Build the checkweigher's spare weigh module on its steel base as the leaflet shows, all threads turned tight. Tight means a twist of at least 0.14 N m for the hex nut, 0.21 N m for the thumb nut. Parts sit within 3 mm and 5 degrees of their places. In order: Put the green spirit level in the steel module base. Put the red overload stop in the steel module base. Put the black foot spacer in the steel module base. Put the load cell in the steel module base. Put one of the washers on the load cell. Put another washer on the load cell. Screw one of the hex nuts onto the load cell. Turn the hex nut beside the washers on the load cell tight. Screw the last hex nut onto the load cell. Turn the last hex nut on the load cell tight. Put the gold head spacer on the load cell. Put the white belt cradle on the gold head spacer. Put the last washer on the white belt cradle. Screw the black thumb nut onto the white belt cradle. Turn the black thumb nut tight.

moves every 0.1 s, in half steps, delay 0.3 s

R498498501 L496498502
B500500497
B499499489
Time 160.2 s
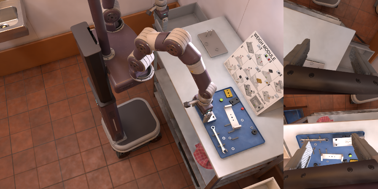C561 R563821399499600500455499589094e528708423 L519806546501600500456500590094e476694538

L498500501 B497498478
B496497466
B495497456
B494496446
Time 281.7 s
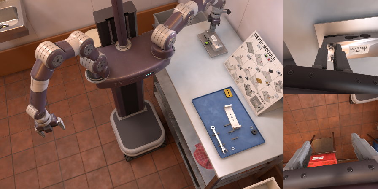C561 R376820378500600501593499537094e403708411 L611858581500600499508499400019e573761539

hold
hold
L499498498500508500500
L499498498500544500500
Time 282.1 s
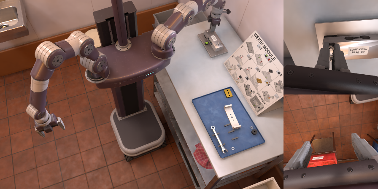C561 R376820378500600501593499537094e403708411 L611858581500600500508500400012e573761539

L499498498500586500500
L499498498497606499500
L499498498497610499500
L499498498499610498500
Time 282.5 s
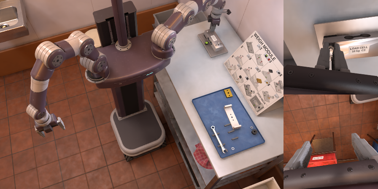C561 R376820378500600501593499537094e403708411 L611858581500600500487500401012e573760539

L499498498499612498500
L499498498500612500500
L499498498500610500500
L499498498497610499500
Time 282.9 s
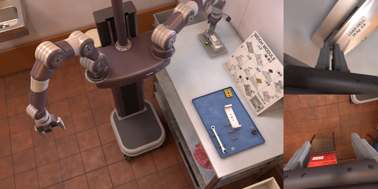C561 R376820378500600501593499537094e403708411 L611858581500600500420500441012e573761539

L499498498497610499500
L499498498499610498500
L499498498500612500500
L499500498500612500500
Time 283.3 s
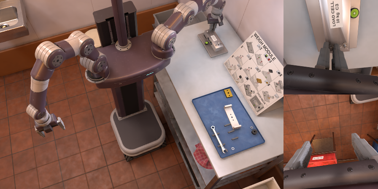C561 R376820378500600501593499537094e403708411 L611858581500600500401500517012e573761539

L499498498499610498500
L499498498499610498500
L499498498499610498500
L499498498499612498500
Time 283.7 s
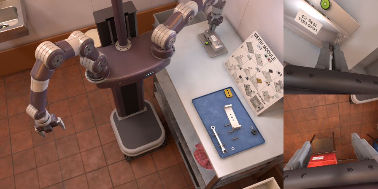C561 R376820378500600501593499537094e403708411 L611858581500600500444500583012e573761539

L499498498499612498500
L499498498500610500500
L499498498500610500500
L499498498499610498500
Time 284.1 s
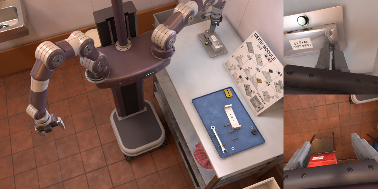C561 R376820378500600501593499537094e403708411 L611858581500600500521500598012e573761539

L499498498499610498500
L499498498499612498500
L499500498500612500500
L499498498499610498500
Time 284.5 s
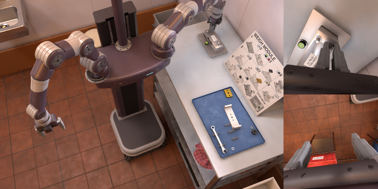C561 R376820378500600501593499537094e403708411 L611858581500600500585500553012e573761539

L499498498499602498500
L499498498500566500500
L499498498500526500500
hold
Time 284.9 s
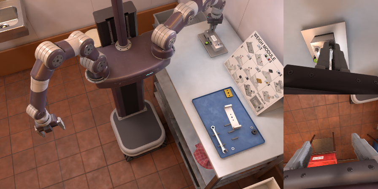C561 R376820378500600501593499537094e403708411 L611858581500600500597500476012e573761539

hold
L499498498500500500510
L499498498500500500507
hold
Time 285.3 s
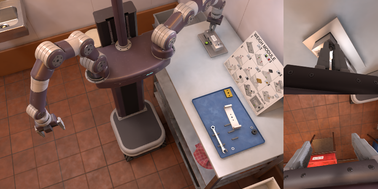C561 R376820378500600501593499537094e403708411 L611858581500600500590500457012e573761539

hold
L499498498500492500500
L499498498500456500500
L499498498500414500500
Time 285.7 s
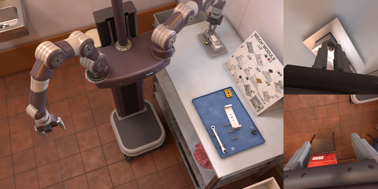C561 R376820378500600501593499537094e403708411 L611858581500600500590500457019e573761539

L499498498501394502500
L499498498501390502500
L501498497501390502500
L501498497503388501500
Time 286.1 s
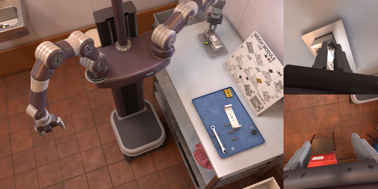C561 R376820378500600501593499537094e403708411 L611858581500600500600500497019e572761539

L499500498503388501500
L499498498500390500500
L499498498500390500500
L499498498501388502500
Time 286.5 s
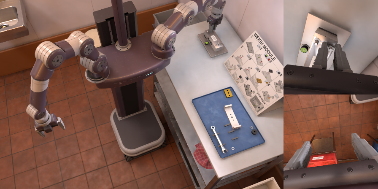C561 R376820378500600501593499537094e403708411 L611858581500600500572500570019e573761539

L499498498501388502500
L499498498500390500500
L499498498500390500500
L499498498501390502500
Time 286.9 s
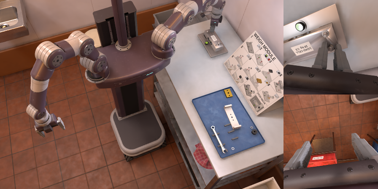C561 R376820378500600501593499537094e403708411 L611858581500600500499500600019e573761539

L499498498501390502500
L499498498500388500500
L499498498500388500500
L499498498501390502500
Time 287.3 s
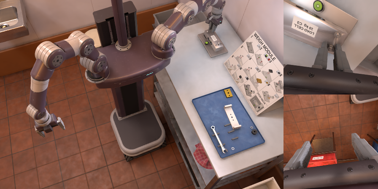C561 R376820378500600501593499537094e403708411 L611858581500600500428500569019e573761539

L501498497501390502500
L501498497503390501500
L499498498503390501500
L499498498500390500500
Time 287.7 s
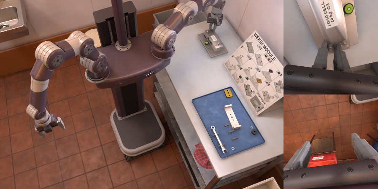C561 R376820378500600501593499537094e403708411 L611858581499600500400499496019e573761539

L500498500500388500500
L500498500503388501500
L499498498503390501500
L499498498502398499500
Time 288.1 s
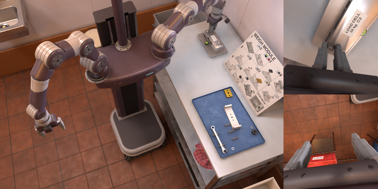C561 R376820378500600501593499537094e403708411 L611858581500600499434499425019e573762539

L499498498500434500500
L499498498500474500500
hold
L499498498500500500481
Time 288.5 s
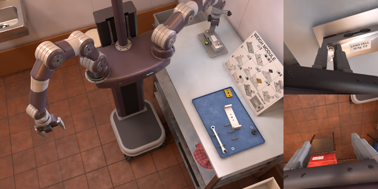C561 R376820378500600501593499537094e403708411 L611858581500600500503500400019e572761539

hold
hold
hold
Re501500502 L499498498500508500500e504494503
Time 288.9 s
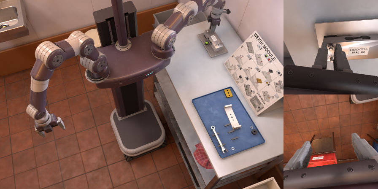C561 R376820378500600501593499537094e403708411 L611858581500600500508500400012e572761539

L499498498500546500500
L499498498500586500500
L499498498499606498500
L499498498499610498500
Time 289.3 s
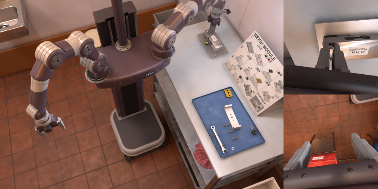C561 R376820378500600501593499537094e403708411 L611858581500600500503500400012e573761539

L499498498499610498500
L499498498499610498500
L499498498499612498500
L499498498500612500500
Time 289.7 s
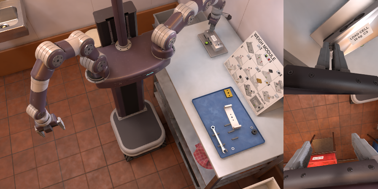C561 R376820378500600501593499537094e403708411 L611858581500600500433500426012e573760539

L499498498500610500500
L499498498498610501500
L499498498498612501500
L499498498500610500500
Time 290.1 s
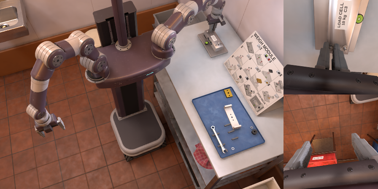C561 R376820378500600501593499537094e403708411 L611858581500600500400500497012e573760539

L499498498499610498500
L499498498499612498500
L499498498499612498500
L499498498500610500500
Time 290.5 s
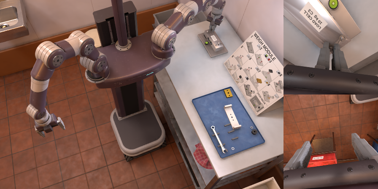C561 R376820378500600501593499537094e403708411 L611858581500600500428500570012e573761539

L499498498500610500500
L499498498499610498500
L499498498499612498500
L499498498499612498500
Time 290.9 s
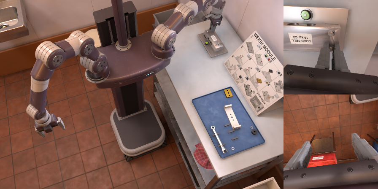C561 R376820378500600501593499537094e403708411 L611859581500600500501500600012e573761539

L499498498500610500500
L499498498500610500500
L499498498499610498500
L499498498499610498500
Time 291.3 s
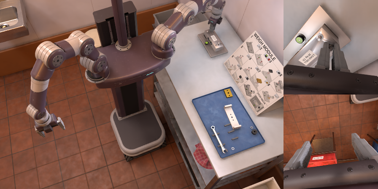C561 R376820378500600501593499537094e403708411 L611859581500600500573500568012e573761539

L499498498499610498500
L499498498499604498500
L499498498500566500500
L499498498500526500500
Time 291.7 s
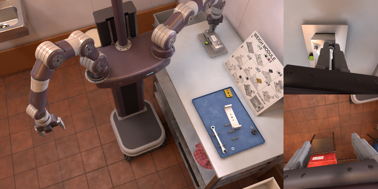C561 R376820378500600501593499537094e403708411 L611859581500600500600500495012e573761539

hold
hold
L499498498500500500510
L499498498500500500507
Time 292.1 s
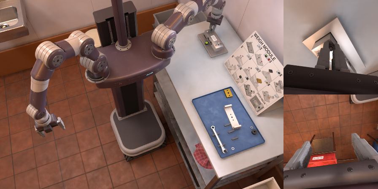C561 R376820378500600501593499537094e403708411 L611859581500600500590500457012e573761539

hold
hold
L499498498500492500500
L499498498500454500500
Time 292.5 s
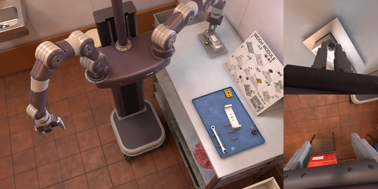C561 R376820378500600501593499537094e403708411 L611859581500600500590500457019e573761539

L499498498500414500500
L499498498500394500500
L501498497503390501500
L501498497501390502500
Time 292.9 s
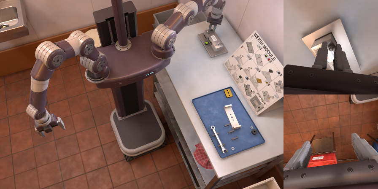C561 R376820378500600501593499537094e403708411 L611859581500600500599500487019e573761539

L499498498501390502500
L500498500501388502500
L499498498501388502500
L499498498500390500500
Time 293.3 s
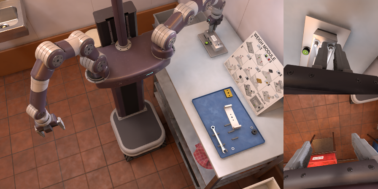C561 R376820378500600501593499537094e403708411 L611859581500600500579500562019e573761539

L499498498500390500500
L499498498501390502500
L499498498501388502500
L499498498501388502500
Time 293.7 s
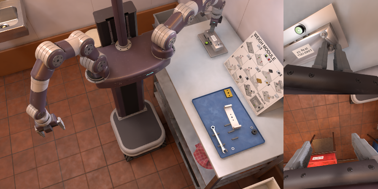C561 R376820378500600501593499537094e403708411 L611859581500600500510500600019e573761539

L499498498501390502500
L501498497501390502500
L501498497502390499500
L499498498502388499500
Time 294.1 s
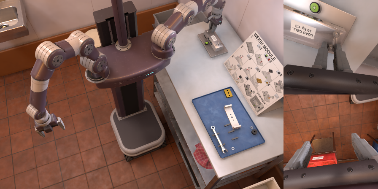C561 R376820378500600501593499537094e403708411 L611859581499600500435500576019e573761539

L497498499501388502500
L500498500501390502500
L501498497500390500500
L499498498502390499500
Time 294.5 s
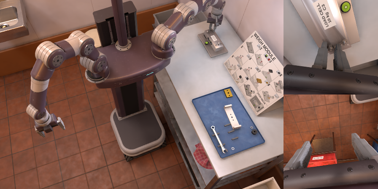C561 R376820378500600501593499537094e403708411 L611859581500600500400500505019e573761539

L499498498503390501500
L499498498501390502500
L499498498500388500500
L499498498500388500500
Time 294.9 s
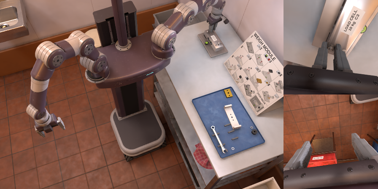C561 R376820378500600501593499537094e403708411 L611859581500600500434500425019e573761539

L499498498501396502500
L500498500503434501500
hold
L501498497500496500500
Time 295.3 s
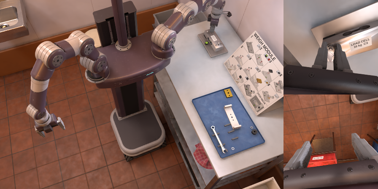C561 R376820378500600501593499537094e403708411 L611859581500600499497499400019e573761539

L501498497500500500481
L499498498
hold
hold
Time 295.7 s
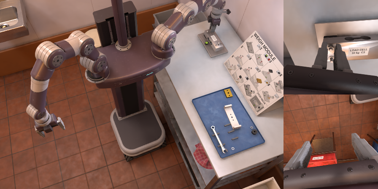C561 R376820378500600501593499537094e403708411 L611859581500600500508500400017e573761539

L499498498500508500500
L499498498500546500500
L499498498499586498500
L499498498499606498500
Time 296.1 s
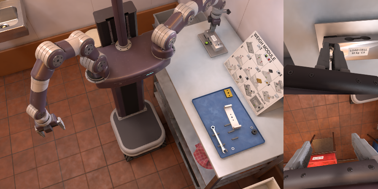C561 R376820378500600501593499537094e403708411 L611859581500600500506500400012e573761539

L497498499499610498500
L497498499497610499500
L499498498498610501500
L499498498500612500500
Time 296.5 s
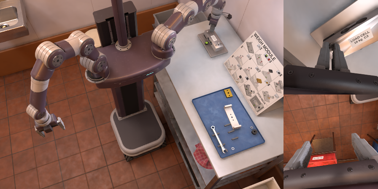C561 R376820378500600501593499537094e403708411 L611859580500600500441500420012e573761539

L500498500499612498500
L500498500499610498500
L500498500499610498500
L500498500500612500500
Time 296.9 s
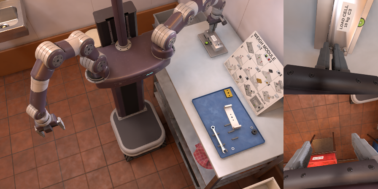C561 R376820378500600501593499537094e403708411 L611859580500600500401500487012e573761539

L500498500500612500500
L500498500499610498500
L500498500499610498500
L502498499499610498500
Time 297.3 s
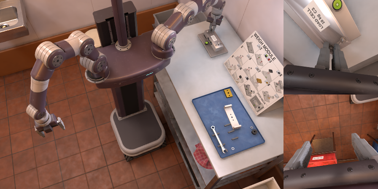C561 R376820378500600501593499537094e403708411 L611859580500600500422500563012e573762539

L502498499499612498500
L502498499499612498500
L502498499499610498500
L502498499499610498500
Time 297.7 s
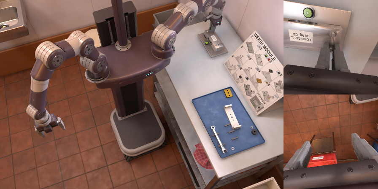C561 R376820378500600501593499537094e403708411 L611859581499600500491500600012e573762539

L501498497499612498500
L501498497499612498500
L501498497499604498500
L501498497499568498500
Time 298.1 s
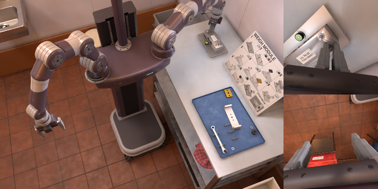C561 R376820378500600501593499537094e403708411 L611859581499600500566500576012e573762539

hold
hold
hold
L499498498500502500510
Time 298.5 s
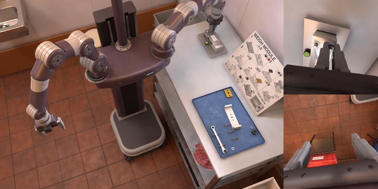C561 R376820378500600501593499537094e403708411 L611859581500600500593500536013e573762539

L499498498500502500508
hold
hold
L499492498
L499478498
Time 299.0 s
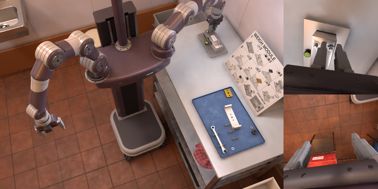C561 R376820378500600501593499537094e403708411 L611859581500600500594500535021e573761539

L499460498
L499446498
L499444498
L499454498
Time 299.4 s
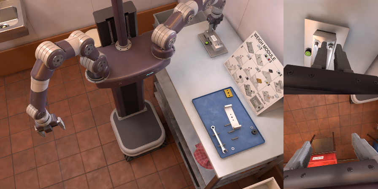C561 R376820378500600501593499537094e403708411 L611855581500600500594500535021e572758539

L501472497
L501488497
hold
hold
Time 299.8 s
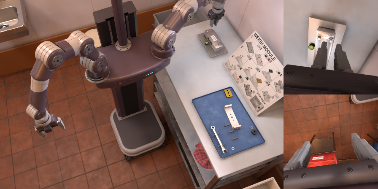C561 R376820378500600501593499537094e403708411 L611846581500600500594500535021e572750538

B501500500
B510500500
B525500500
L501496493 B539500500
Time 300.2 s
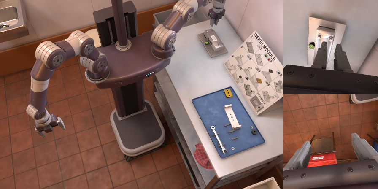C561 R376820378500600501593499537094e403708411 L611846581500600500594500535021e572750538

B545500500
B542500500
B529500500
hold
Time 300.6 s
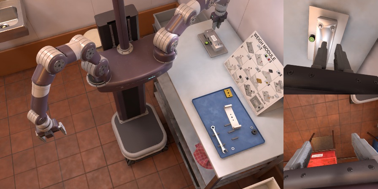C561 R382820365500600501593499537094e408709397 L616845568500600500594500535021e577750525

hold
hold
hold
hold
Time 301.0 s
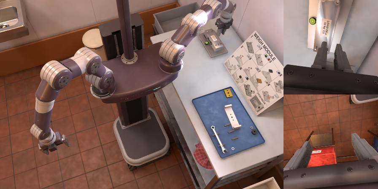C561 R384820357500600501593499537094e411708392 L619845560500600500594500535021e579751519

hold
hold
hold
hold
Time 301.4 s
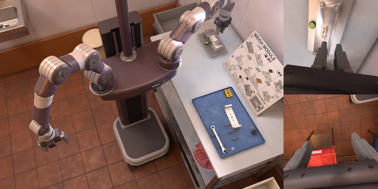C561 R384820358500600501593499537094e411709391 L619845561500600500594500535021e579750518

hold
L499478498
L502456490500500500497
L506444466
